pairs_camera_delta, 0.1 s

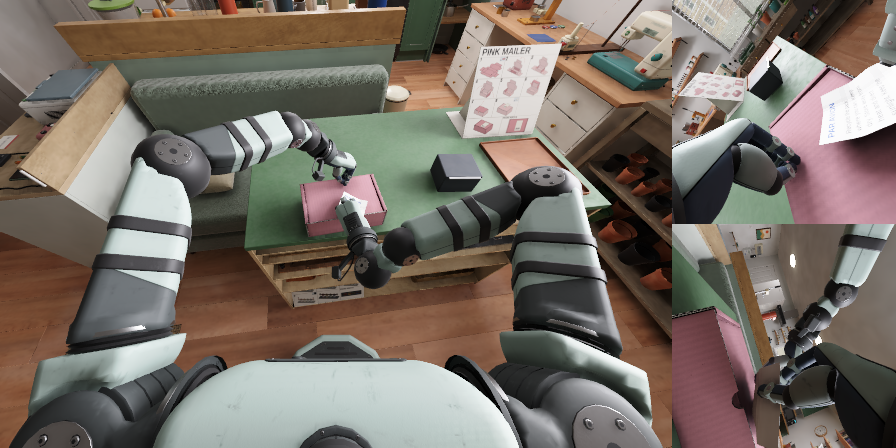R 30 -35 581, 9 -25 96, -46 -87 -18, 0, tips 23 27 106, 17 33 100, 5 46 104, -9 34 55. L 26 -129 683, 1 54 84, -95 28 -17, 0, tips 10 -34 101, 19 -39 104, 2 -39 104, -11 -42 102. Base. Head 0 57. Camera 1442, 0 -54 -84

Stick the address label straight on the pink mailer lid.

R: position x=+1 y=+1 z=+1 rotation rx=+0.2 ry=-0.2 rz=+0.1 grip=+6 thumb thumb_x=-18 thumb_y=-6 thumb_z=+0 index index_x=+0 index_y=+1 index_z=+1 middle middle_x=+0 middle_y=+0 middle_z=+0 ring ring_x=+1 ring_y=+0 ring_z=+0 | L: position x=-2 y=+4 z=+6 rotation rx=-0.4 ry=-0.3 rz=+0.1 thumb thumb_x=-2 thumb_y=+0 thumb_z=+0 index index_x=+0 index_y=+0 index_z=+0 middle middle_x=-1 middle_y=-5 middle_z=+3 ring ring_x=+0 ring_y=+0 ring_z=+0 | base forward=+0 left=+0 turn_left=+0.0
